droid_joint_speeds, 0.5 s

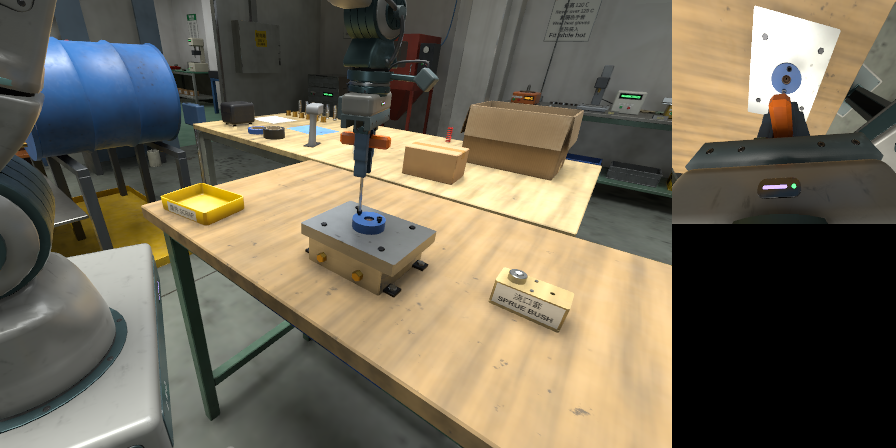R joints -8 18 6 105 -2 57 65, 516 100 177, 0 0 -100, -78 -63 0, 17. Torso joints 512. Base. Camera 215 -352 342, 43 78 -46, 88 -47 4

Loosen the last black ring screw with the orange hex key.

[0.28, 0.01, 0.35, 0.01, -0.14, 0.00, -1.96, 1.00, 0.000, 0.000, 0.000, 0.000]
